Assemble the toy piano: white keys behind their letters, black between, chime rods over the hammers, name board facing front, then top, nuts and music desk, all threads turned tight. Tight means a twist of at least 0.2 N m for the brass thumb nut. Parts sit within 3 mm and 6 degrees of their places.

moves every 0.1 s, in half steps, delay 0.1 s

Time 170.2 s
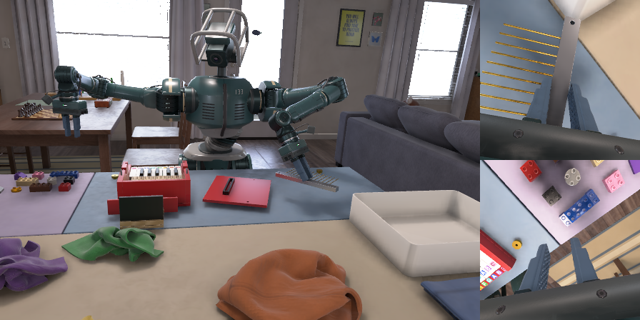C517 R349581572500600500403500525028e349546645 L556600535543582462434500425024e590531599

L417482502500540500500e477484486
L417482502500540500500
L417480502500542498500
L417480502500542498500
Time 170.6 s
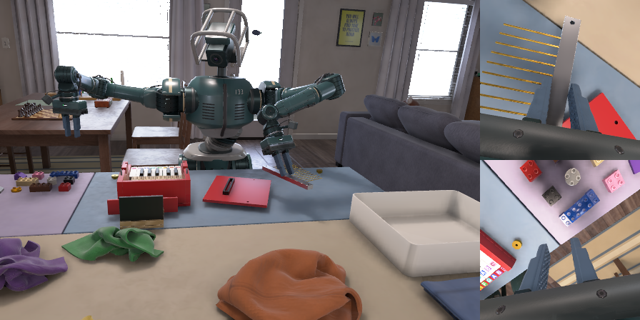C517 R349581572500600500403500525028e349546645 L539597535530582451415500448024e585528597

L417482502500540500500
L417482502500540500500e475488485
L417484504500540500500e473488485
L417482504498542500500e473488487
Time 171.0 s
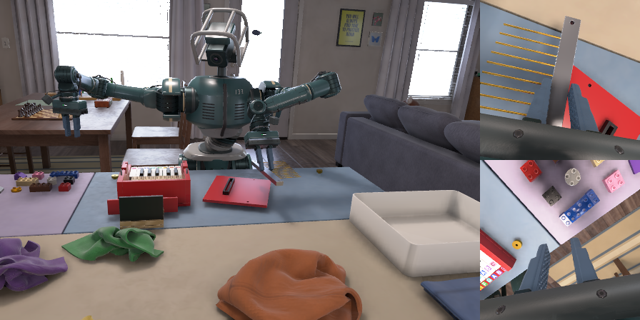C517 R349581572500600500403500525028e349545645 L519593536512582444402500479024e580526593

L417482504498542500500
L417480504500540500500
L416482506500540498500
L416482506500542498500
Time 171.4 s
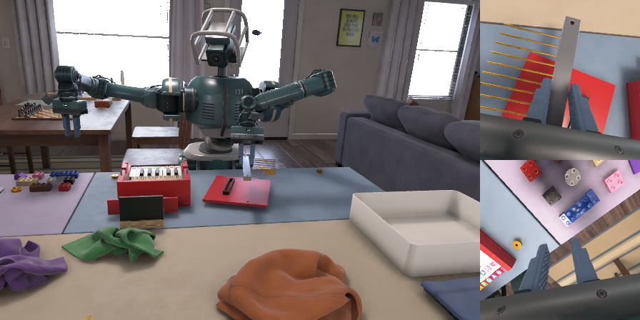C517 R349581572500600500403500525028e349546645 L504591536497582443400500505024e575525590

L418482506500542500500e469494486
L418482506500540500500e469494486
L416482508498540500500e466498484
L416482508498540500500e466500484
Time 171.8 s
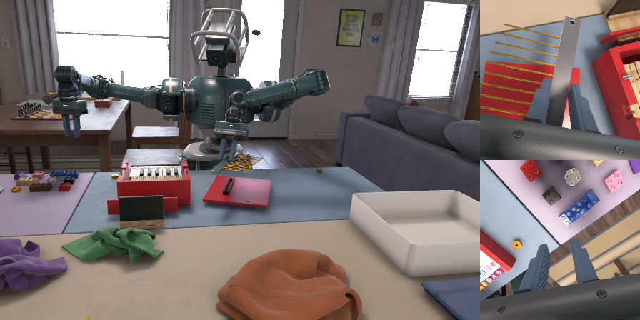C517 R349581572500600500403500525028e349546645 L486588538480582446406500534024e568525587

L418482508498542500500e464500484
L418482508500540500500
L418482510500540500500
L418480510500542500500
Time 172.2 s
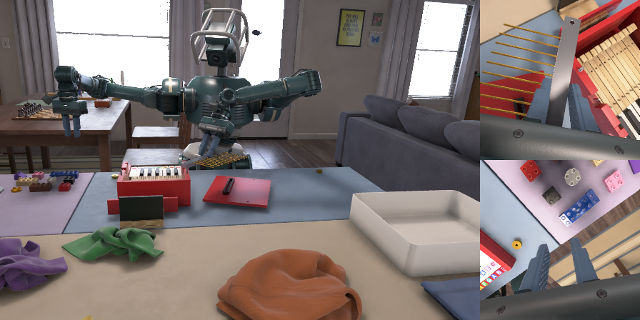C517 R349581572500600500403500525028e349545645 L468585539465582455421500561024e560526583

L420482509498542500500
L420482509498540500500
L418482510498540500500
L420482509500540498500
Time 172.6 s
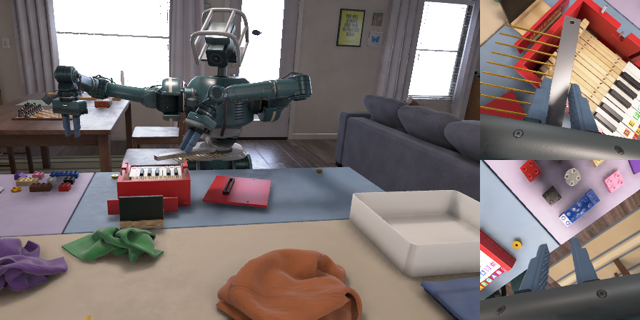C517 R349581572500600500403500525028e349545645 L451582541453582467442500581024e550530579

L420484509500542500500
L421494511498542500500
L425508510498540500500
L438530508498532500500
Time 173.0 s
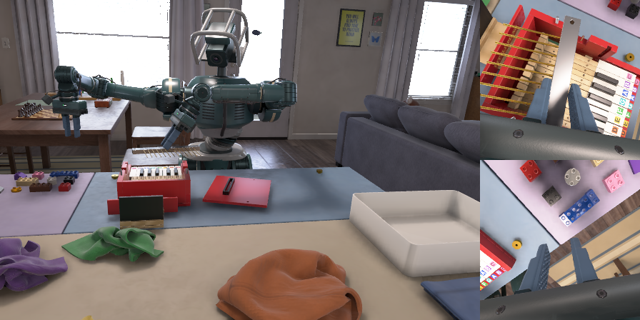C517 R349581572500600500403500525028e349545645 L435581544446582483469500595024e536537576

L456548504498522500500
L476556503498512500500
L492552502500506500500
L500532500500502500500
